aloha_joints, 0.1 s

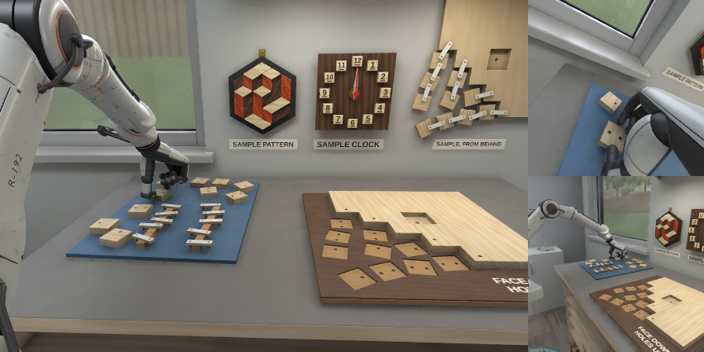R joints 11 40 77 -30 33 38, 833 -158 22, 9 11 -99, 78 -62 1, 28, tips 24 32 155, 23 101 156, 9 62 105, -14 57 94, -30 56 85. Torso joints 524. Base. Camera -145 -185 389, 90 -28 -32, -30 -95 -1
[0.188, 0.690, 1.340, -0.531, 0.575, 0.663, 0.21, 0.024, 0.032, 0.155, 0.023, 0.101, 0.156, 0.009, 0.062, 0.105, -0.014, 0.057, 0.094, -0.030, 0.056, 0.085, 0.524, 0.000, 0.000, 0.000]

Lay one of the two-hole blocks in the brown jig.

[0.189, 0.691, 1.340, -0.531, 0.574, 0.663, 0.14, 0.025, 0.040, 0.155, 0.024, 0.096, 0.156, 0.008, 0.062, 0.105, -0.014, 0.057, 0.094, -0.029, 0.056, 0.085, 0.524, 0.000, 0.000, 0.000]
